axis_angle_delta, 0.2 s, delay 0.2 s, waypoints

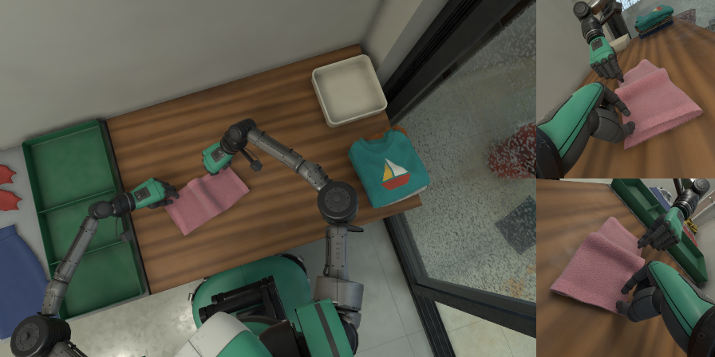R 559 -83 20, -2 2 -100, -23 97 2, 5, tips 16 33 124, 15 62 126, 7 43 74, -10 40 66, -21 39 60. L 515 90 24, -12 -34 -93, -30 91 -29, 3, tips 15 -34 124, 16 -60 125, 6 -44 75, -10 -40 66, -21 -39 59. Base. Camera 301 -155 1164, 16 -5 -99, -32 -95 0

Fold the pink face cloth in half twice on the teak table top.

right position: 0.2 -1.3 -0.2; rotation: -0.34 -0.85 0.41 0.8; gripper: 0.6; thumb: 0.0 -0.2 0.0; index: 0.0 -0.1 -0.1; middle: 0.0 0.0 0.0; ring: 0.0 0.0 0.0; little: 0.0 0.0 0.1
left position: -0.1 0.4 0.0; rotation: 0.95 -0.06 -0.31 0.3; gripper: 0.5; thumb: 0.0 0.2 0.0; index: -0.1 0.0 0.0; middle: 0.0 0.0 -0.1; ring: 0.0 -0.1 0.0; little: 0.0 0.0 0.1
base: 0.0 -0.1 0.0
